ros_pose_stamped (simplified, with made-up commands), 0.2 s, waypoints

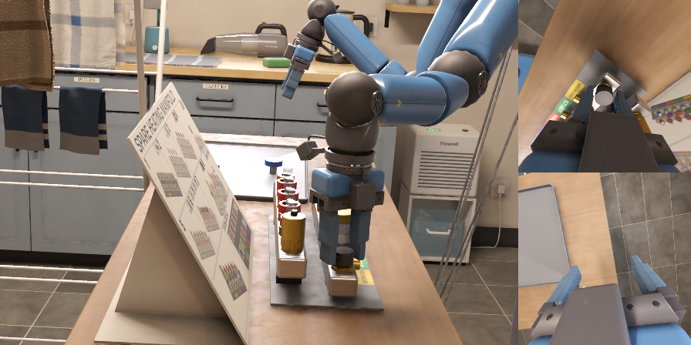R 518 -323 993, 34 0 -94, 0 -100 0, 94. L 455 698 931, 0 0 -100, 88 48 0, 39. Base. Camera 577 1770 1338, 0 -96 -27, -100 -2 5
right_pose: {position: {x: 0.5181, y: -0.3228, z: 0.9931}, orientation: {x: -0.985, y: 0.001, z: -0.174, w: 0.000}}
right_gripper: {position: 0.0940}
left_pose: {position: {x: 0.4546, y: 0.6981, z: 0.9307}, orientation: {x: -0.509, y: -0.861, z: 0.000, w: 0.002}}
left_gripper: {position: 0.0393}
base: {forward: 0.0000, left: 0.0000, turn_left: 0.000}

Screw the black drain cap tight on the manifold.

right_pose: {position: {x: 0.5179, y: -0.3225, z: 0.9930}, orientation: {x: -0.985, y: 0.001, z: -0.174, w: 0.000}}
left_pose: {position: {x: 0.4539, y: 0.6981, z: 0.9309}, orientation: {x: -0.299, y: -0.954, z: 0.001, w: 0.002}}
base: {forward: 0.0000, left: 0.0001, turn_left: 0.000}
